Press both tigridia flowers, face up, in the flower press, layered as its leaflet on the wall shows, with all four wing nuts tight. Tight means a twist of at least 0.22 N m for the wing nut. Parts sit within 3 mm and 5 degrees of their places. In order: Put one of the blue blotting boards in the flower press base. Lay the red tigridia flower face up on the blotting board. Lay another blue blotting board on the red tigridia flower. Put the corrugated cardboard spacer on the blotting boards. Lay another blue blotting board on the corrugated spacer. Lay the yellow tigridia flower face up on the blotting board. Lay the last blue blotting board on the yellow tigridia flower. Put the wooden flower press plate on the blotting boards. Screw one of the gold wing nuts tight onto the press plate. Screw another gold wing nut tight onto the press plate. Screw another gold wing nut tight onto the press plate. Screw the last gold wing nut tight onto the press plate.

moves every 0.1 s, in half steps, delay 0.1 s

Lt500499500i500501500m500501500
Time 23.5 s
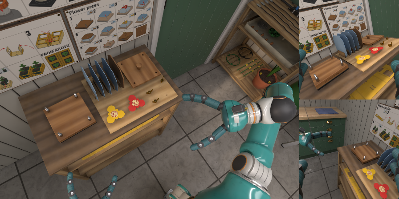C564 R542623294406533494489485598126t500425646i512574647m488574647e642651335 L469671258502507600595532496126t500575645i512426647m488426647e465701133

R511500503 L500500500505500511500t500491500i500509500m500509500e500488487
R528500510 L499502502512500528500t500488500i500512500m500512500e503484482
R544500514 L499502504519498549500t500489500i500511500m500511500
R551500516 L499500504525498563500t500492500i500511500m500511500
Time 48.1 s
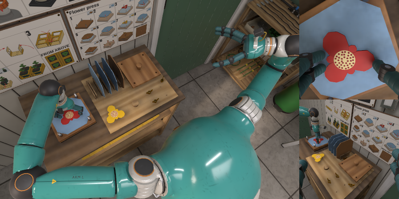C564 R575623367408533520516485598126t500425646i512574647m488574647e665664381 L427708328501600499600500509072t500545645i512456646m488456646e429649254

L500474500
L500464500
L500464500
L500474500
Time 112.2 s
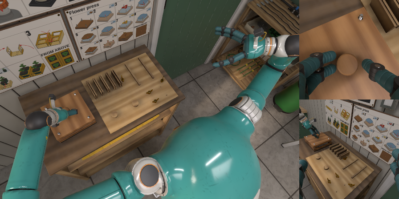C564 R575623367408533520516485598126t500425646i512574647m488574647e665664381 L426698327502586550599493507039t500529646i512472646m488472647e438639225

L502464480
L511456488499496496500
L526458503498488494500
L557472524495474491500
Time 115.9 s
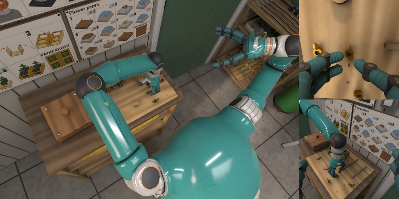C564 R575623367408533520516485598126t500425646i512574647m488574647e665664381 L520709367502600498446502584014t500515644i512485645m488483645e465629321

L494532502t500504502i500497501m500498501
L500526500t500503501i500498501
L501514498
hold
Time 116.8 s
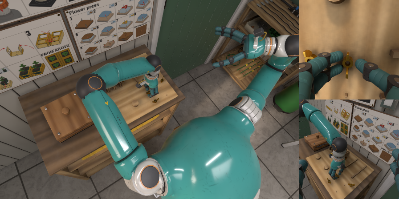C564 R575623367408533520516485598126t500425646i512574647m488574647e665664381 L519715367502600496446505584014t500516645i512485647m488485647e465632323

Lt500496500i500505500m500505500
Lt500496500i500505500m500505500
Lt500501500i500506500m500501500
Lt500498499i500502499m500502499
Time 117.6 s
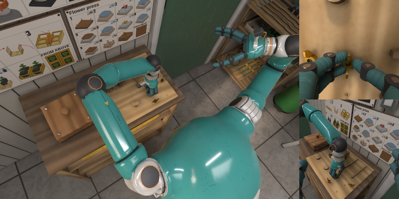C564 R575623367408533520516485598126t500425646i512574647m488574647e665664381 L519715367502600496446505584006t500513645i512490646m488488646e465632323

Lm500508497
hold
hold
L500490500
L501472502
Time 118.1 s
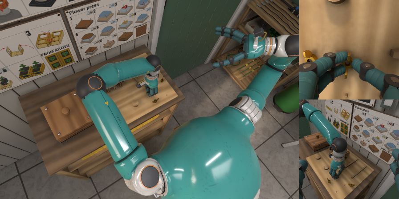C564 R575623367408533520516485598126t500425646i512574647m488574647e665664381 L519714367503600496446505584006t500513645i512491646m488488646e465632323

L491454498
L477444492502498501500
L450444486509494503500
L418450477517490507500e449454428
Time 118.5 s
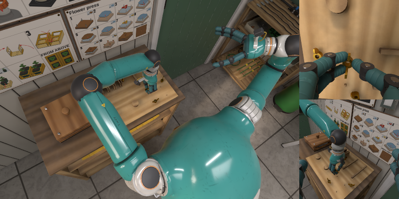C564 R575623367408533520516485598126t500425646i512574647m488574647e665664381 L513703365501600499444501583006t500513645i512491646m488488646e460626316

L397458468522488512500e439458410
L389466464527486515500
L385472464531486514500
L385476464531484514500t500492497i500505498m500507497
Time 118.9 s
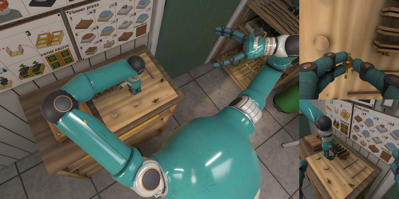C564 R575623367408533520516485598126t500425646i512574647m488574647e665664381 L489695358491598520437479575006t500513645i512491646m488488646e446620293

L383478466524482510500t500494498i500504499m500506498e451504385
L383480466516484504500
L381482467510484499500i500504498
L379484467505484496500t500493497i500505498
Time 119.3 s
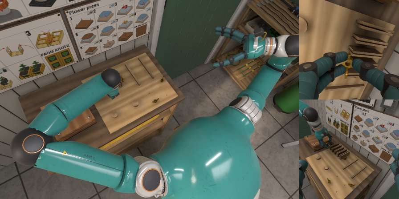C564 R575623367408533520516485598126t500425646i512574647m488574647e665664381 L463691351485593532429467562006t500513645i512490647m488488646e436623268

L380486469498484494500
L382488469488484489500e493516450
L384488470481484485500t500492497i500506498m500508497e499504475
L385490472476484484500t500491497m500509497
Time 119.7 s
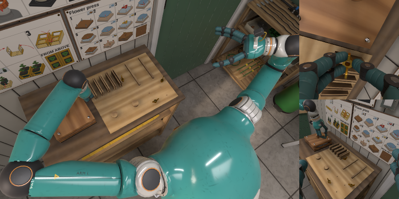C564 R575623367408533520516485598126t500425646i512574647m488574647e665664381 L437688343490597524420478555006t500513645i512491646m488488647e434627256

L385496472474486483500t500490496i500507497
L387502471472486483500
L392508474475488487500
L401518476481490491500
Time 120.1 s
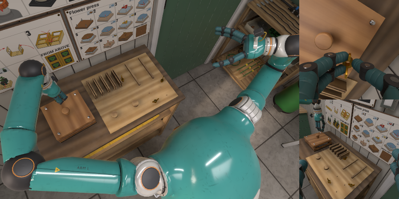C564 R575623367408533520516485598126t500425646i512574647m488574647e665664381 L413688337502600504413500549005t500513645i512491646m488489647e433629263

L425528481486492496500
L457534488
L482526495498498501500
L494512500t500493497i500503499m500507497
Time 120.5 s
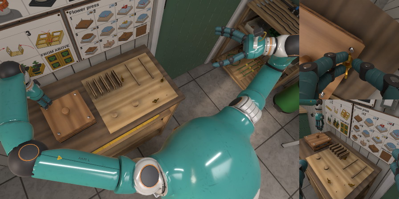C564 R575623367408533520516485598126t500425646i512574647m488574647e665664381 L402694333505600498411505546005t500513645i512491646m488489647e433633268

hold
hold
hold
L494506495505486503500e500496485
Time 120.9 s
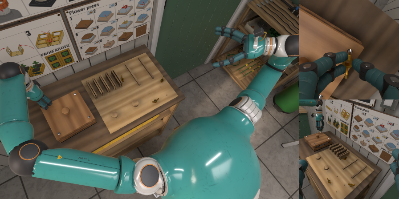C564 R575623367408533520516485598126t500425646i512574647m488574647e665664381 L401695334504600498411505546006t500513645i512490646m488488647e433633269

L491512490511474503500
L495514489509482502500
L499512496
L498510501
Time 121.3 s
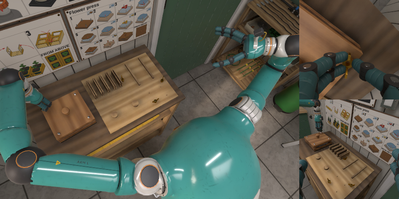C564 R575623367408533520516485598126t500425646i512574647m488574647e665664381 L400697332503600503406501534006t500513645i512490646m488488647e432633264

L501510502
L500508500
L500508500500502500500
L500506500500516500500
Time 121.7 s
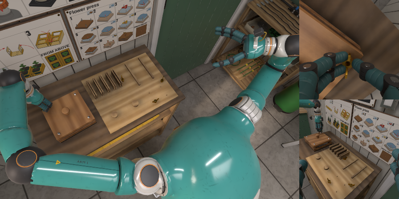C564 R575623367408533520516485598126t500425646i512574647m488574647e665664381 L400699332503600503406502535006t500513645i512490646m488488647e432634264

L501502502500536500500
L501500502498566501500
L501500502498592501500i500506498
L501500502498602501500t500492497e502500512
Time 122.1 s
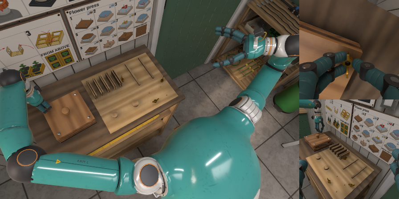C564 R575623367408533520516485598126t500425646i512574647m488574647e665664381 L400699332504600501433502574006t500513645i512489647m488489646e432635266

L502500501500602500500
L502500501500588500500t500493497m500506498
L502502501500568500500
L501500502500540500500
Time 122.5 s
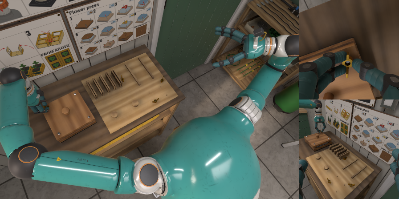C564 R575623367408533520516485598126t500425646i512574647m488574647e665664381 L401700333504600499492502600006t500513645i512490647m488489646e432636267

L500500500
hold
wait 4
Lt500495498i500504498m500504498
L501500496501500502500t500499500i500501500m500501500
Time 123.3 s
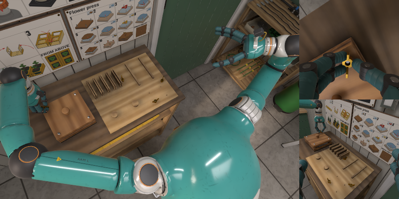C564 R575623367408533520516485598126t500425646i512574647m488574647e665664381 L401700333504600499498502600006t500513645i512490647m488489646e432636267

L502500487499502504500t500501500i500499500m500499500
L504500478500502506500t500502500i500497500m500497500
L521500479t500501499i500495500m500496500
L535502479t500501498i500492500m500493500
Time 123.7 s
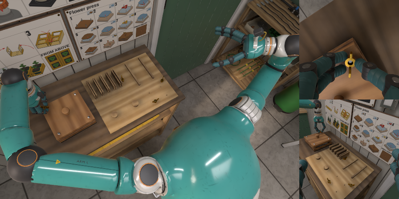C564 R575623367408533520516485598126t500425646i512574647m488574647e665664381 L401699331501600499499501600015t500521647i512488647m488487646e432635262

L523502460t500508498i500486500m500487500
L504502443t500509498
L472500450t500507499i500492500
L446500474t500503499i500497500
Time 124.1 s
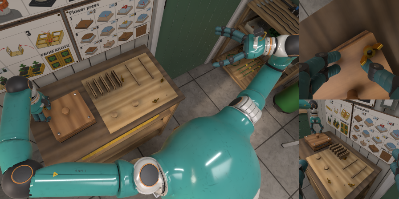C564 R575623367408533520516485598126t500425646i512574647m488574647e665664381 L405700321501600499499501600038t500531645i512476647m488476646e432635253

L446502514t500500499e499498538
L461502545t500499500e499496565
L499500559
L536502550
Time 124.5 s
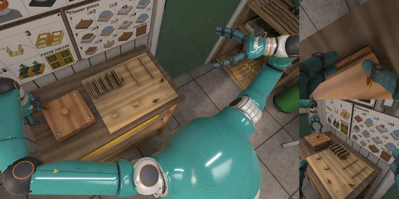C564 R575623367408533520516485598126t500425646i512574647m488574647e665664381 L396699325501600499499501600037t500529644i512474647m488474646e431635263

L555502517t500502501
L555500481t500501501
L525500453t500500501
L491500442t500498501
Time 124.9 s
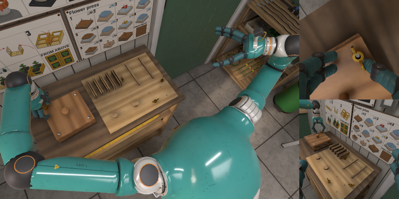C564 R575623367408533520516485598126t500425646i512574647m488574647e665664381 L406700327501600499499501600040t500532646i512474647m488474646e432635256

L459500460t500496500
L441502491t500494500
L445502527
L474504554t500498500
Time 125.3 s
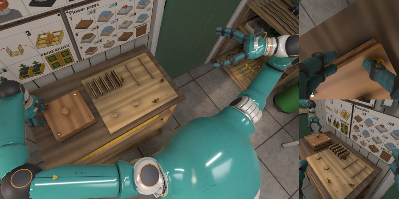C564 R575623367408533520516485598126t500425646i512574647m488574647e665664381 L398700321501600499499501600035t500527646i512474647m488474646e431636258

L514502554t500501500e503494545
L547500538e505488515
L554500500t500503500
L546502465t500503500
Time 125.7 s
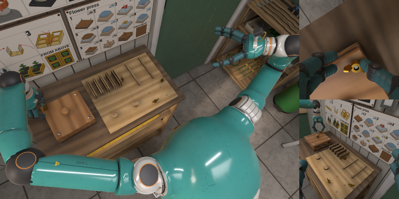C564 R575623367408533520516485598126t500425646i512574647m488574647e665664381 L402700330501600499499501600035t500527646i512474647m488474646e432634261

L513500446
L478500446
L450502473t500497499
L440502508t500496499
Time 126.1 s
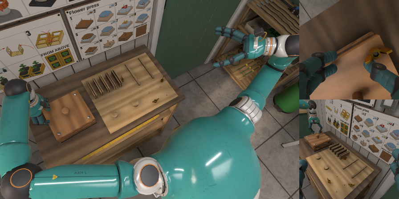C564 R575623367408533520516485598126t500425646i512574647m488574647e665664381 L403700320501600499499501600040t500531646i512474647m488474646e432635253

L460500541t500496499
L493502561
L530502550t500502501
L556500525500496500500e504486501
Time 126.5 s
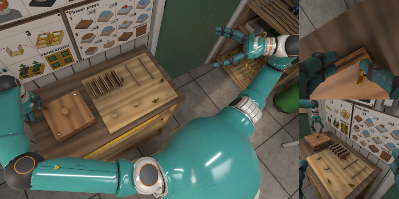C564 R575623367408533520516485598126t500425646i512574647m488574647e665664381 L397700328501600499499501600033t500524644i512474647m488474646e431636263

L561500486500474500500t500503501
L547500455500452500500t500502500
L509500447502442499500
L476500461502440499500t500498500
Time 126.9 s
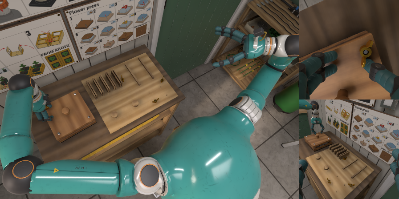C564 R575623367408533520516485598126t500425646i512574647m488574647e665664381 L408700324501600499474501597040t500531646i512474647m488474646e432634253

L459502496499440498500t500496500
L457502530499440498500t500497500
L486502558500440500500
L520500567500440500500t500502500e503490560
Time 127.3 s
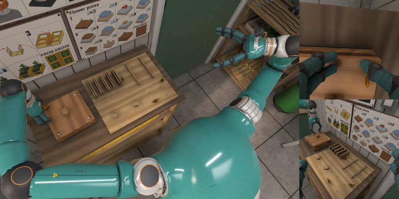C564 R575623367408533520516485598126t500425646i512574647m488574647e665664381 L401700325502600500434501575034t500525645i512474647m488474646e432635260

L536498552502440499500t500503500e505488536
L536498529502446499500e504490513
L506500507499466498500
L474500495499488496500
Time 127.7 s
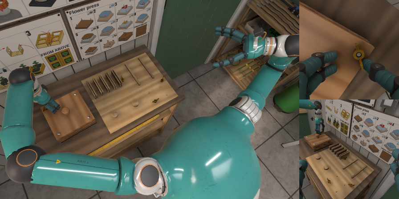C564 R575623367408533520516485598126t500425646i512574647m488574647e665664381 L407700334502600500409501542038t500530646i512474647m488474646e432633265

L464500492498498494500t500498500
L470500492
hold
hold
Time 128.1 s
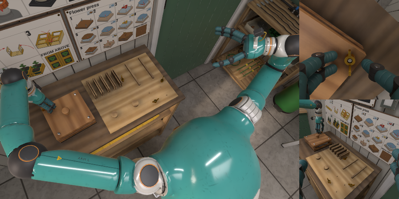C564 R575623367408533520516485598126t500425646i512574647m488574647e665664381 L400700333505600500408505539036t500527645i512474647m488474646e432634267

hold
L498500499t500495500i500505500m500505500
hold
Lt500495500i500505500
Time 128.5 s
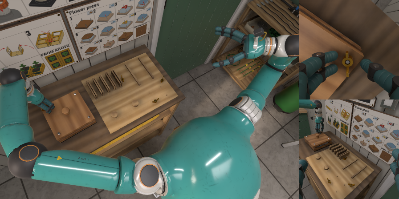C564 R575623367408533520516485598126t500425646i512574647m488574647e665664381 L400700332504600500408504539030t500524645i512477647m488477646e432634267

Lt500495500i500505500m500505500
Lt500495500i500505500m500505500
Lt500495500i500505500
Lt500495500i500505500m500505500
